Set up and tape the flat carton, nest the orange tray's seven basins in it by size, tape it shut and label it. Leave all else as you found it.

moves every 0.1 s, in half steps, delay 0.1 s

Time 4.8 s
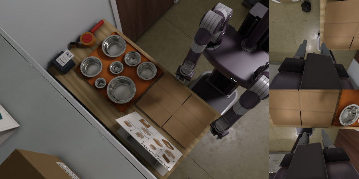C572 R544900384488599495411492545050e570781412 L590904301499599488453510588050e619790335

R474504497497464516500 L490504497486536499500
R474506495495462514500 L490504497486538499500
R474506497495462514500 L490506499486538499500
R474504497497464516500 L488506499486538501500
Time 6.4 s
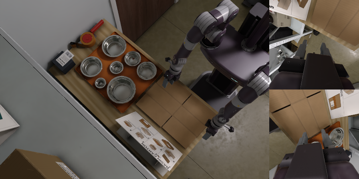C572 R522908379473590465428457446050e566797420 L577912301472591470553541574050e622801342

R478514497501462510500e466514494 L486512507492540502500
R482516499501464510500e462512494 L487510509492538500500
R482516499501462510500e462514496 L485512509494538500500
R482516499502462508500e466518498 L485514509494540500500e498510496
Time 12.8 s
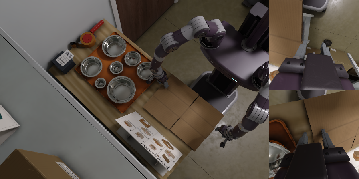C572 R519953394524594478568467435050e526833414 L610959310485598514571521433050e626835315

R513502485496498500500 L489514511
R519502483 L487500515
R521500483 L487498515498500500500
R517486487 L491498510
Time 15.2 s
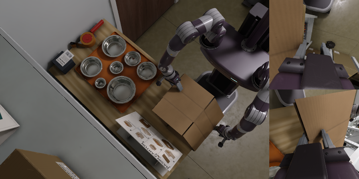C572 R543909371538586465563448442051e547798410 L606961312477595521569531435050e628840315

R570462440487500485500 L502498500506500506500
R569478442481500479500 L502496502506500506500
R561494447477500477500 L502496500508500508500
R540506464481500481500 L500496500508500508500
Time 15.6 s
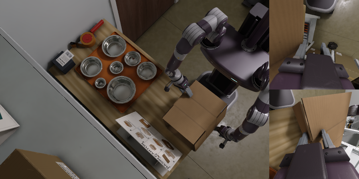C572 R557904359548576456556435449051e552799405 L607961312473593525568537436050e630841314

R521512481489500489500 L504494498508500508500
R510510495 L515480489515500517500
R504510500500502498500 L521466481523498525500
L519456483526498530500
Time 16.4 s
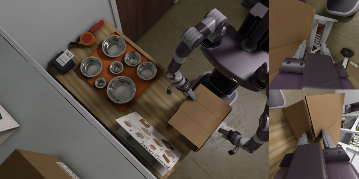C572 R559905356552570451552429453052e550802404 L610949309446569548551573454050e646845305

L489456509528496532500
L491456510528498532500
L491458510528498532500
L487460513526498532500
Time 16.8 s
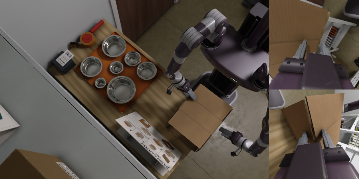C572 R559905356552570451552428453052e550802404 L608940311432545558534589471050e651851303

L485462517526498532500
L483462517528498532500
L483464515528498534500
L483464517528498534500
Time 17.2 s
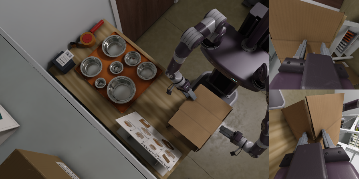C572 R559905356552570451552428453052e550802404 L605932314425517563513599489050e651859302

L487468515524498529500
Re506504500 L492480508
L496492504506498506500e499510510
hold
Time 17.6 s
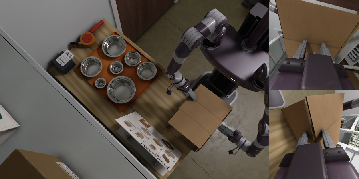C572 R559905356552570451551428453052e551803404 L603928315423500564500600500050e651865303

L500498502
hold
hold
hold
L498498504
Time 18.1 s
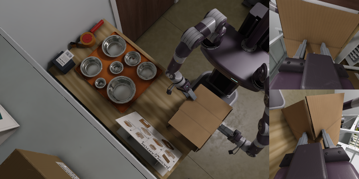C572 R559905356552570451552428453052e551803404 L603928315423499563499600500050e651865304

hold
hold
L500500502
hold
R500506504502500502510
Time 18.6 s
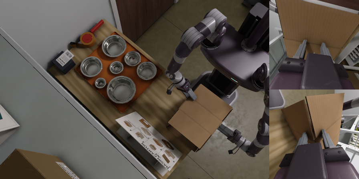C572 R559905356552570451551428453052e551803404 L603928316423499563499600500050e651865304

R502504502496500494503 L500498502
R502500502487502483500 L500498504
R502492502477502475500 L502498506
R500490504474502472500 L500498508500498500500
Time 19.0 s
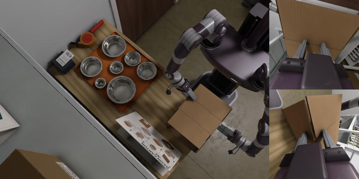C572 R559905356557563447545422457055e546807405 L603928315423500563500600500050e651865304

R498488504474502472500
R498490506474504472500 L500498506
R498494506474504472500 L502498506
R498498506473504474500 L502498506500498500500
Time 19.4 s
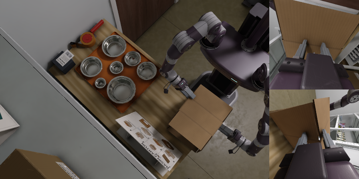C572 R559904357567539437528408473055e538818406 L603928316422500563500600500050e651865304

R496500506473502474500
R496500508474502472500
R496500508472504472500 L500498506
R496500508474504472500
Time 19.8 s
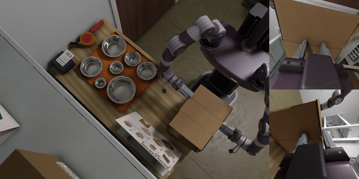C572 R558904358571514431510401491055e532832408 L603928317422500562500600500050e651864304

R496498508474504472500 L502498506500498500500
R494498508474504472500
R496514504481502481500
R496538500
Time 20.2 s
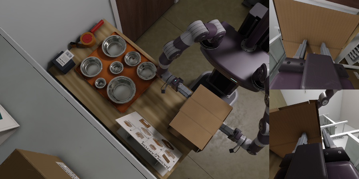C572 R556904359570487429491401509055e529847408 L604928317421500561500600500050e652864304

R498550496 L498500502
R498554494
R500556494504502504500 L496500502
R502558494508502508500
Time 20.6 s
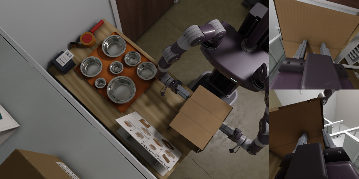C572 R555914359570485430489401511054e529858407 L604928317421500561500600500050e652864304

R504560494513500513500
R506562494517500517500
R508544492515500515500 L494498506
R510522493 L489498509500500500500
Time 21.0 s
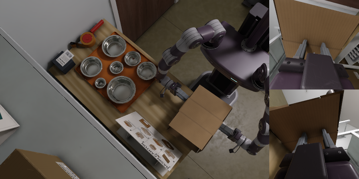C572 R556926358570497429498400502054e530862407 L603929317421500561500600500050e651864304

R513508491 L487498513
R515504489 L483498517
R517504489 L483498519
R517504489
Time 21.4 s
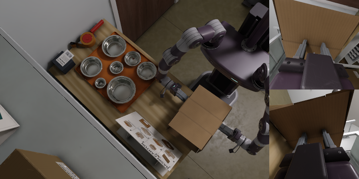C572 R556927357570499428500400501055e530861407 L603928317421502561501600499050e651863304

hold
hold
R512472493508498494500 L479466523510502495500
R508442498517500487500 L472436526519502487500
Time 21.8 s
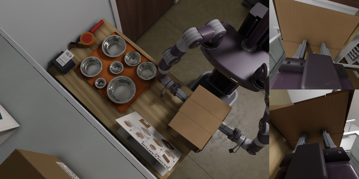C572 R555925357569500428498400498055e529859407 L602926317421502561503600501050e651861304

R506426504523498479500 L470422530525504479500
R506430508528498474500 L470426534529504476500
R504434506528498472500 L468430534532504474500
R502504500498500502500 L502504500498500502500
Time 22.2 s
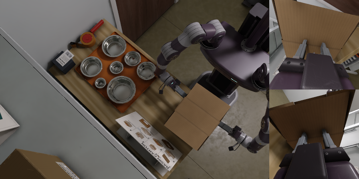C572 R552911361567502426481404480055e527844410 L599911319421504561519596519050e648844304

L510532495
L504520494491500510500
R504496498498498502500
hold
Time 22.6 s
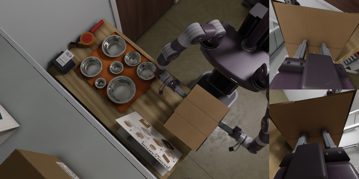C572 R553915359568501427487402486055e528848409 L600916318421503561514598512050e649849304

hold
hold
hold
hold
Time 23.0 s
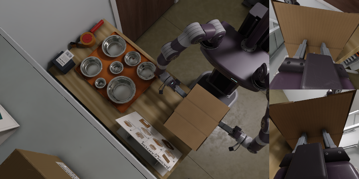C572 R553915360568501427487402487055e528848409 L600915318421503561514598512050e649849304

R508500496 L496498508
R510494495502500500500 L491494512502500500500
R506472496508500494500 L487470515508500494500
R502448500515500487500 L481448517515500489500
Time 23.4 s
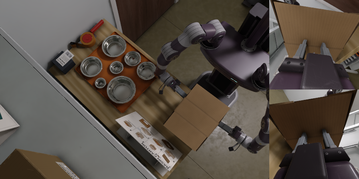C572 R552913359568502426486402484055e528846410 L599913318421504561516598514050e648846304

R500438504521500481500 L477440519523502483500
R496442508525500477500 L473444520527504480500
R492448506527500476500 L471448520529504478500
R490452503528498474500 L469452520529504476500
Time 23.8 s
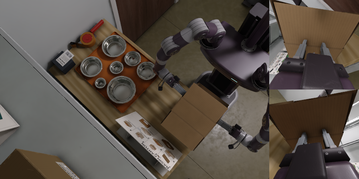C572 R549902362567505426471410468055e527833412 L595902320422505563530591530050e645835305

R492458504525498475500 L469458518529502476500
R492462504527500476500 L469462518529502476500
R490468503527500476500 L469468518529504478500
R490474501526498473500 L467474518529504478500
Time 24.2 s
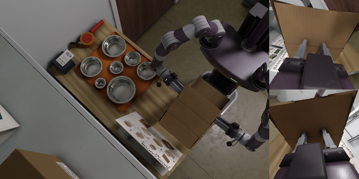C572 R545894364567508426456424452055e527825415 L591895322424506564545576547050e641827307

R488480501528498474500 L467480516529502476500
R488484499527500476500 L467484516529502476500
R488488499528500474500 L465490516529502476500
R488494499526500473500 L465494514529504476500
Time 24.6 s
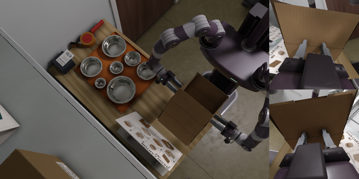C572 R540891365568510427443445439055e526823416 L585892323425507566558556560050e637825308

R486500499526500473500 L465500514529504476500
R486504499525500475500 L465506514529502476500
R488512493528500474500 L467512510529502476500
R493516488526500473500 L472516504527502476500
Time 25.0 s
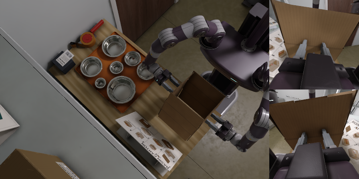C572 R534892366569512428434469432055e523824417 L579893323428506569567531567050e632827308

R499522484526500473500 L476522499527502476500
R501526482525498475500 L480526497527502476500
R505530484519498481500 L484530501521502483500
R509528488511498489500 L488528505513500491500
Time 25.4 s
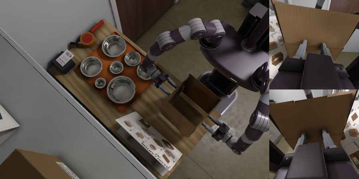C572 R532898364570512430430492429055e521830415 L576899320429506571571508570050e629833305

R512518493 L491518510
hold
L493500512
hold
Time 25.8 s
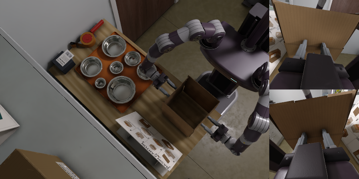C572 R531901363570512430430495429055e520833415 L576901320429505571571505571050e629836305

R512498495502498500500 L493498512500502498500
R512498495514500507500 L493498512491500487500
R514498495523500515500 L493498514483500475500
R516498493529500522500 L493496514478500469500
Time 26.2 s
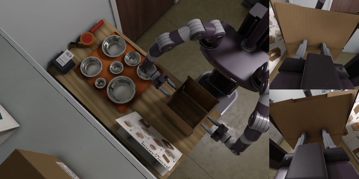C572 R531901363569522431430497429055e522827414 L576901321431516570571503570050e629830306

R516498493529502524500 L495498514476498469500
R517500491529500524500 L493500514474498470500
R517502491527500524500 L489500513474498470500
R515502489527500526500 L489500513472498470500
